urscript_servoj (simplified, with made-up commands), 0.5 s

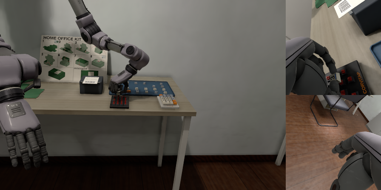R joints 22 -13 63 -16 -49 8, 611 -158 93, 0 0 -100, 100 0 0, 96, tips 15 -12 123, 26 105 124, 5 106 125, -16 106 122, -40 102 103. L joints 7 22 78 53 -106 -121, 340 354 40, 0 0 -100, 50 87 0, 4, tips 15 -32 109, 22 -58 110, 5 -44 71, -11 -40 63, -27 -38 56. Torso joints 612. Base. Camera 1139 -298 460, -64 67 -38, 70 71 6
right: servoj([0.3921, -0.2196, 1.0935, -0.2834, -0.8542, 0.1331])
right: rq_move(0)
right: set_thumb([0.015, -0.012, 0.123])
right: set_index([0.026, 0.105, 0.124])
right: set_middle([0.005, 0.106, 0.125])
right: set_ring([-0.016, 0.106, 0.122])
right: set_little([-0.040, 0.102, 0.103])
left: servoj([0.1170, 0.3755, 1.3572, 0.9181, -1.8464, -2.1159])
left: rq_move(244)
left: set_thumb([0.015, -0.032, 0.109])
left: set_index([0.022, -0.058, 0.110])
left: set_middle([0.005, -0.044, 0.071])
left: set_ring([-0.011, -0.040, 0.063])
left: set_little([-0.027, -0.038, 0.056])
set_torso([0.612])
set_base([0.000, 0.000, 0.0000])

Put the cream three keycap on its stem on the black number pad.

left: servoj([0.1448, 0.3528, 1.2793, 0.8735, -1.8240, -2.1651])
left: rq_move(253)
left: set_thumb([0.016, -0.034, 0.108])
left: set_index([0.022, -0.056, 0.109])
left: set_little([-0.027, -0.038, 0.057])
set_base([0.000, 0.000, 0.0004])
